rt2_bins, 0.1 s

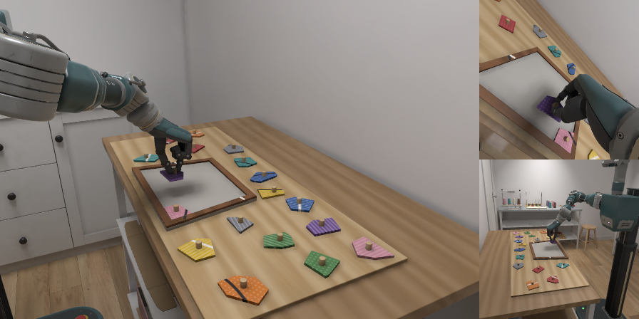R 408 -213 88, 0 0 -100, 99 17 -1, 1, tips 15 34 125, 16 57 126, 7 44 70, -10 41 62, -22 39 56. Base. Camera 169 -1063 460, 41 83 -38, 90 -44 -1

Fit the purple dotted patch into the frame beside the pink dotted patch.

0 124 123 122 129 128 125 255 128 128 128 128 128 128 128 128 128 128 128 128 128 128 128 128 128 128
